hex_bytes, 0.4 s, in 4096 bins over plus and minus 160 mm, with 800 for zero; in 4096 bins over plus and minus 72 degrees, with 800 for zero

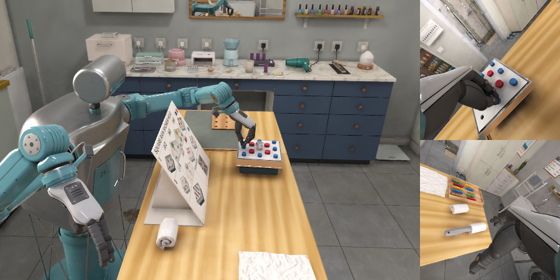R -231 515 573, 0 100 0, 71 0 -71, 96, tips 15 -12 123, 21 106 124, 4 106 125. L 145 658 1318, 0 100 0, -98 0 22, 0, tips 15 -40 124, 23 -48 124, 5 -46 123. Base. Camera 1588, 0 44 90, 100 -1 0

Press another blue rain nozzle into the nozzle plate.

80080080080080080000080080080080080080080080080080C8117C7800800800FFF80B7E57EB7F98147F98018117F9800800800
